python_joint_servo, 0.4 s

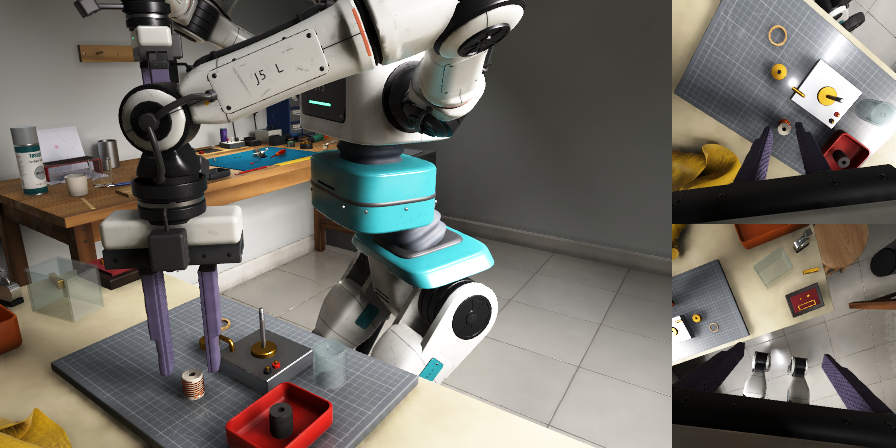R joints 119 6 -92 74 118 -98 70, 441 20 249, 0 0 -100, 0 -100 0, 128. L joints -50 126 34 92 113 -69 94, 476 392 58, 0 0 -100, -95 32 0, 38. Torso joints 242. Base. Camera 527 885 364, -40 -86 -31, -91 42 -1
right.servo_j([2.075, 0.099, -1.612, 1.294, 2.054, -1.713, 1.220])
right.gripper.move(0.128)
left.servo_j([-0.871, 2.204, 0.590, 1.611, 1.974, -1.201, 1.648])
left.gripper.move(0.038)
torso.move(0.242)
base.move(0.000, 0.000, 0.000)

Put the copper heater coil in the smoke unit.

left.servo_j([-0.880, 2.202, 0.587, 1.613, 1.969, -1.190, 1.649])
